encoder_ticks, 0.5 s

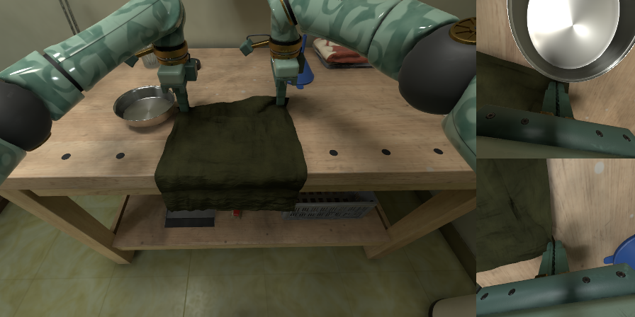R joints 113 3 -107 38 -110 107 -91, 681 -112 910, 2 -8 -100, 100 1 2, 2. L joints 98 16 -70 60 120 -128 -3, 652 139 911, 3 0 -100, 100 1 3, 2. Torso joints 206. Base. Head 0 50. Camera 203 0 1234, 64 0 -77, 0 -100 0
3337,2081,831,2481,791,3269,1012,2,3167,2233,1256,2734,3410,594,2018,2,206,0,0,2048,2048,2617

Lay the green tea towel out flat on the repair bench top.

3337,2081,831,2480,791,3270,1011,0,3167,2232,1256,2733,3411,593,2018,0,206,39,1,2048,2049,2617
